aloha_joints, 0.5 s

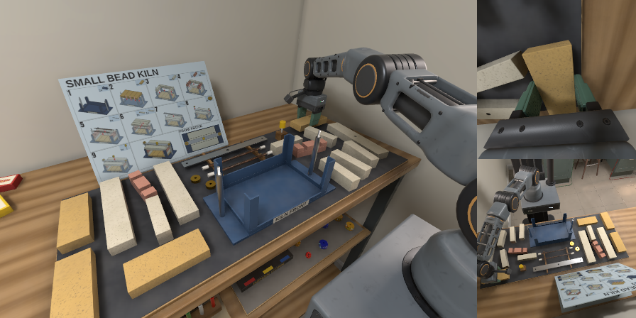R joints 26 72 32 0 76 -116, 639 -284 51, 0 0 -100, 100 -1 0, 56. Torso joints 518. Base. Camera 109 361 410, 70 -43 -57, -53 -85 -1
[0.456, 1.251, 0.567, -0.002, 1.318, -2.016, 0.60, 0.518, 0.000, 0.000, 0.000]

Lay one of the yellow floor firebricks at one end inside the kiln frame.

[0.411, 0.865, 0.960, -0.012, 1.305, -1.749, 0.45, 0.518, 0.000, 0.000, 0.000]
